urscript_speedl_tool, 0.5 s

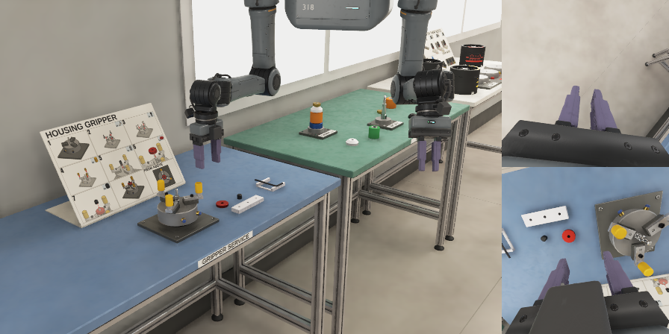R -134 565 1515, 0 100 -1, -64 -1 -77, 58. L 437 489 1257, -5 90 -43, -99 0 13, 22. Base. Camera 727, 0 36 93, 100 1 0

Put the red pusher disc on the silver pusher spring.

speedl(in_tool([0.000, 0.000, 0.000, 0.00, 0.00, 0.00]), a=5) # right
rq_move(97) # right
speedl(in_tool([0.000, 0.000, 0.000, 0.00, 0.00, 0.00]), a=5) # left
rq_move(197) # left
set_base([-0.094, 0.035, 0.000])
